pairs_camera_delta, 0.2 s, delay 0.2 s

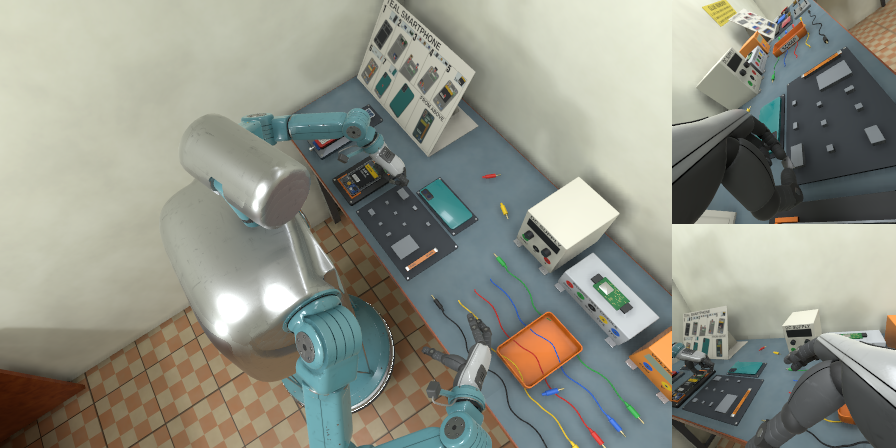R 240 234 966, -33 -34 88, 84 -54 10, 96, tips 15 -12 123, 21 106 124, 4 106 125. L 171 -125 1364, 20 45 87, -81 -42 40, 7, tips 17 -31 106, 18 -62 108, 6 -44 67. Base. Camera 1224, -17 -43 -88

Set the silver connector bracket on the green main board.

R: position x=+0 y=+0 z=+0 thumb thumb_x=+0 thumb_y=+0 thumb_z=+0 | L: position x=-30 y=-38 z=+38 rotation rx=+3.0 ry=+7.5 rz=+14.9 grip=-3 thumb thumb_x=+0 thumb_y=-1 thumb_z=-1 index index_x=+1 index_y=+3 index_z=-2 middle middle_x=+0 middle_y=+0 middle_z=+0 | base forward=+0 left=+0 turn_left=+0.0
